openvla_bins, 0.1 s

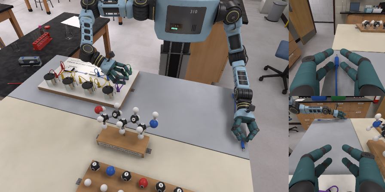R -91 -92 895, 84 52 16, -29 67 -68, 23, tips 19 -20 131, 19 20 131, -19 20 131, -19 -20 131. L 453 187 809, -21 87 -45, -98 -16 15, 14, tips 19 15 131, 19 -15 131, -19 -15 131, -19 16 131. Base. Camera 1585, 2 -71 -70

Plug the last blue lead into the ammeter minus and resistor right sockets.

128 128 128 128 128 128 53 128 128 128 128 128 128 128 128 128 128 128 128 128 130 129 128 128 128 14 128 132 130 128 121 131 128 121 131 128 133 130 128 128 128
